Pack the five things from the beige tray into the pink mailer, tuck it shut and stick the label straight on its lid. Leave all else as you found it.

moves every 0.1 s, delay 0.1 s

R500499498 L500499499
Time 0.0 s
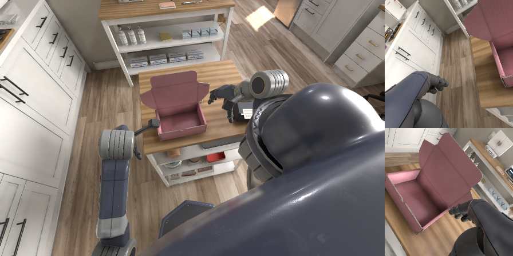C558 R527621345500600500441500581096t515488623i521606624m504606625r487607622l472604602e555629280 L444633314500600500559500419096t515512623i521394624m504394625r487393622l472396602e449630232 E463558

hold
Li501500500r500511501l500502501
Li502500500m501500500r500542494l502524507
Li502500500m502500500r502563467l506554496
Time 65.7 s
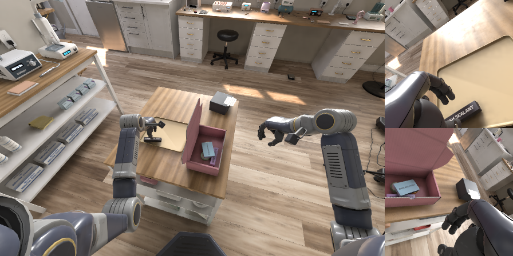C550 R573628340500600500449500586024t515527624i524566626m506567625r490540566l479539560e598618255 L448661375500600500497500400032t515477625i524429626m506430625r490460567l479461560e448630274 E504550

hold
L500504499
L500509499
L500516498500499500500
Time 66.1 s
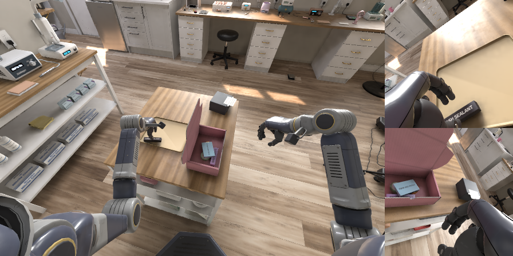C550 R573628340500600500449500586024t515527624i524566626m506567625r490540566l479539560e598618255 L449662375500600500497500400032t515477625i524429626m506430625r490460567l479461560e448630274 E504550

L500520498
L500519499500499500500
L500514499
L500509499
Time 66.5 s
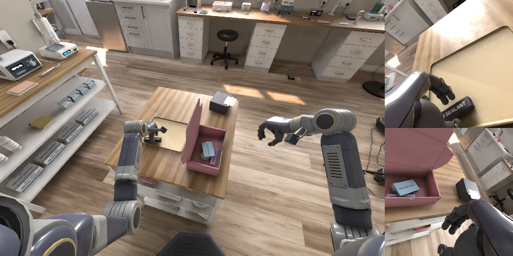C550 R573628340500600500449500586024t515527624i524566626m506567625r490540566l479539560e598618255 L449671375500600500498500400032t515477625i524429625m506430625r490460566l479461560e448631272 E504550

L499504499
L499501499
hold
hold
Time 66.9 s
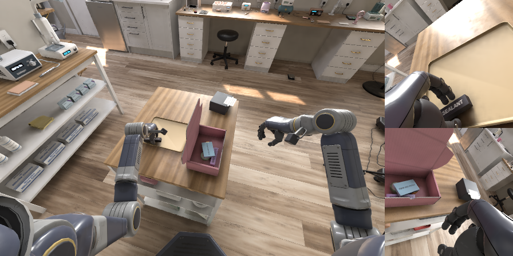C550 R573628340500600500449500586024t515527624i524566626m506567625r490540566l479539560e598618255 L449672375500600500498500400032t515477625i524429626m506430625r490460567l479461560e448631272 E504550

Lt500495500i500505500m500504500
Lt500494500m500505500
Lt500494500i500506500m500505500
Lt500495500i500506500m500505500
Lt500495500i500506500m500505500
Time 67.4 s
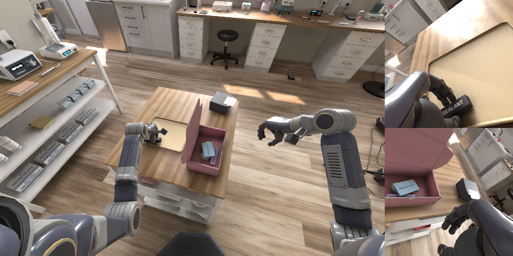C550 R573628340500600500449500586024t515527624i524566626m506567625r490540566l479539560e598618255 L449672375500600500498500400022t515471625i524435626m506435625r490460566l479461560e448631271 E504550

Lt500497500i500506500m500505500
Lt500496498i500502499m500501499r500500499
Lt501490497i499504498m500503498r500500497l500500498
Lt502484495i499505497m500505497l500500497
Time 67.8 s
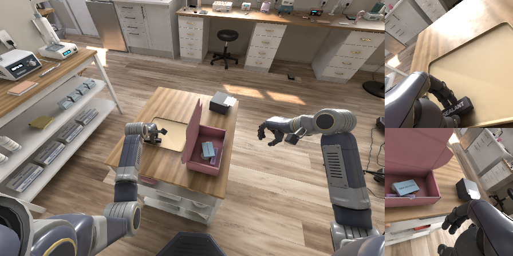C550 R573628340500600500449500586024t515527624i524566626m506567625r490540566l479539560e598618255 L449672375500600500498500400017t515470625i524439626m506438625r490460566l479461560e448631272 E504550

Li499507498r500500497
Lm499506498r500500497l501500497
Lt501486496r500500497
Lr500500497l500500498
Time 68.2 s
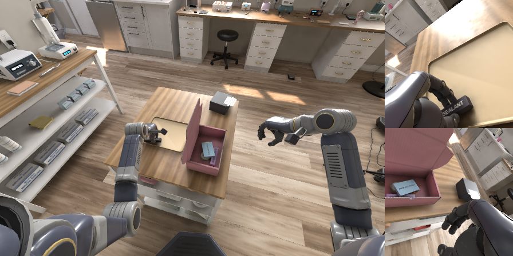C550 R573628340500600500449500586024t515527624i524566626m506567625r490540566l479539560e598618255 L449672375500600500498500400015t515468624i524438626m506438625r491460562l479461556e448631271 E504550

Lm500507497r500500497l500500498
hold
L500498499r499499498l500499498
L500494498
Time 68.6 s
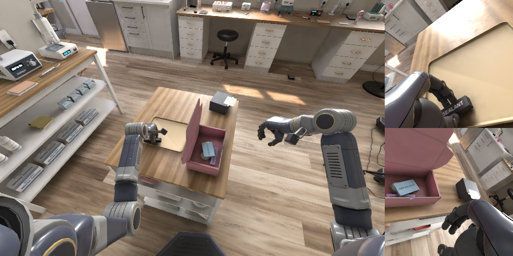C550 R573628340500600500449500586024t515527624i524566626m506567625r490540566l479539560e598618255 L449672375500600500498500400015t515468624i524438626m506438625r491460559l479461553e448631271 E504550

L501488495
L506484484r500499499l500499499
L511483471500501500500
L516487456
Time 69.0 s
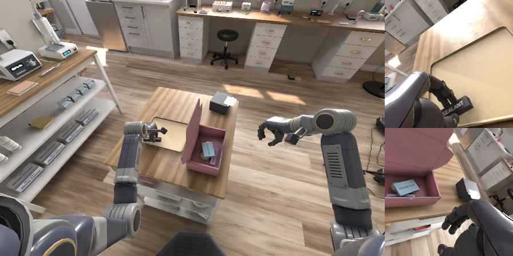C550 R573628340500600500449500586024t515527624i524566626m506567625r490540566l479539560e598618255 L451667370500600500498500400015t515468624i524439626m507438625r490459557l478459552e448633266 E504550

L520491446500502500500t502486496r500499499l500499499
L523493441
L523494440500502500500
L523494440499502500500
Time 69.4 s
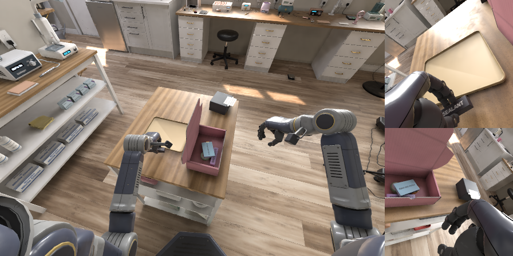C550 R573628340500600500449500586024t515527624i524566626m506567625r490540566l479539560e598618255 L459663347500600501496501400015t515468624i524439626m507438625r490458556l478458551e447635244 E504550

L523494440499502500500
L524494442499502500500
L526494445499502500500
L532494451500502500500
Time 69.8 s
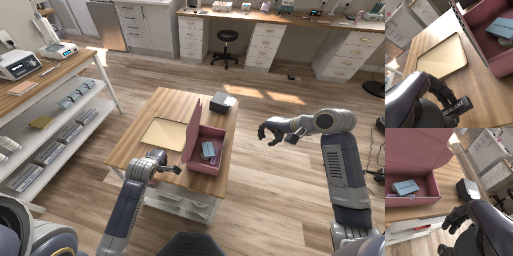C550 R573628340500600500449500586024t515527624i524566626m506567625r490540566l479539560e598618255 L470660322499600500493500400015t515468624i524438626m507438625r490458556l478458551e442631223 E504550

L540492459500502500500
L549489472
L554487485499499499500
L554485500499497499500
